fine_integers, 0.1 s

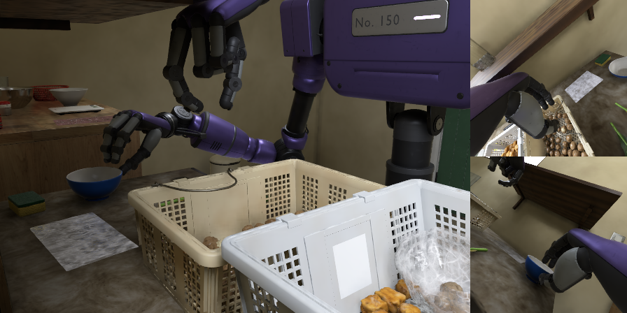R 701 -508 82, 69 33 -64, 58 27 77, 32, tips 26 53 217, 41 111 219, 11 111 219, -17 70 115, -37 68 104. L 661 -39 310, 0 0 -100, -100 0 0, 48, tips 26 -44 217, 41 -119 219, 11 -119 219, -17 -70 116, -38 -69 104. Camera 1055 627 395, -54 -80 -25, -83 56 0
70069,-50796,8182,13342,21124,9915,3191,2649,5296,21717,4134,11084,21900,1074,11130,21865,-1711,7045,11510,-3715,6848,10395,66088,-3905,31011,-22217,22196,-9,4827,2597,-4438,21742,4116,-11862,21890,1091,-11906,21867,-1749,-7005,11558,-3750,-6854,10434

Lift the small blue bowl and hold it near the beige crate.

71133,-50445,6385,13374,21075,9865,2107,2749,6196,21517,4034,10484,21800,1074,10530,21765,-1711,7045,11211,-3715,6848,10095,66090,-3918,31018,-22216,22200,-5,4896,2575,-4446,21745,4115,-11888,21896,1089,-11931,21875,-1739,-7019,11518,-3698,-6860,10438
